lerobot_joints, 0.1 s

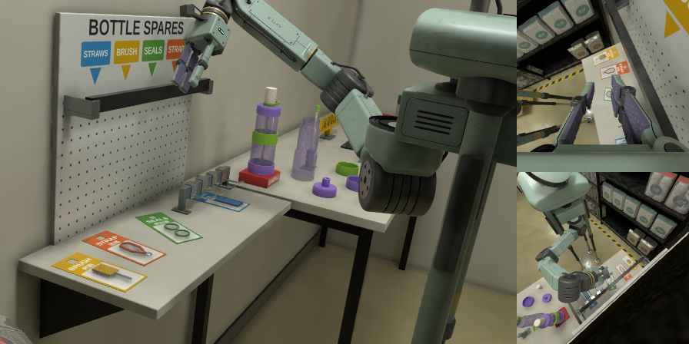R joints 60 102 -61 76 -42 105 -33, 701 -43 326, -11 65 -75, 93 -19 -30, 28. Torso joints 612. Base. Camera 43 972 508, 40 -87 -29, -88 -45 13
{"j1.pos": 59.5, "j2.pos": 102.4, "j3.pos": -61.2, "j4.pos": 76.2, "j5.pos": -41.5, "j6.pos": 105.1, "j7.pos": -33.4, "grip.pos": 23, "t1.pos": 612.2, "forward.pos": 0.0, "left.pos": 0.0, "turn_left.pos": 0.0}

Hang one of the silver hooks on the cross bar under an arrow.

{"j1.pos": 66.8, "j2.pos": 96.6, "j3.pos": -62.6, "j4.pos": 82.8, "j5.pos": -33.8, "j6.pos": 95.9, "j7.pos": -20.0, "grip.pos": 23, "t1.pos": 611.5, "forward.pos": 0.0, "left.pos": 0.0, "turn_left.pos": 0.0}
